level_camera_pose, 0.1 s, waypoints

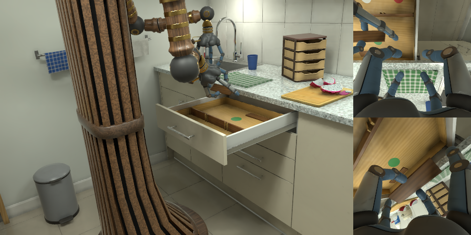R 211 468 1612, 55 76 34, 64 -65 41, 40, tips 0 -31 162, 116 0 177, 0 29 162, -115 0 177. L 164 359 1799, 0 100 0, -98 0 22, 80, tips 0 49 179, 50 0 179, 0 -50 179, -50 0 179. Base. Camera 1413, -3 35 93, 100 8 0
R553617653555576534564435541040t500500500i500500500m500500500r500500500 L541590700500600500402500522080t500500500i500500500m500500500r500500500 B500500500

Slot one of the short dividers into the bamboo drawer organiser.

R553615652561569539559428536026t500504498m500494497 L545590695501600499403501524080
